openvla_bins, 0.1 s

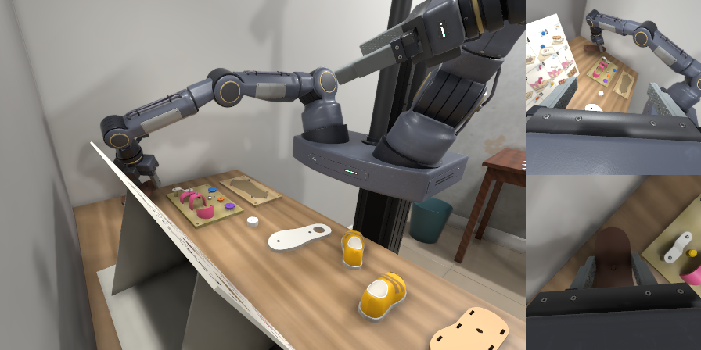R -378 30 837, 1 63 77, 100 5 -5, 54. L 140 -169 373, -69 13 71, 51 -60 62, 110. Base. Camera 1173, 2 -93 -37

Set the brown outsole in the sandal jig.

133 124 127 127 141 133 103 128 128 128 128 128 128 255 128 128 128
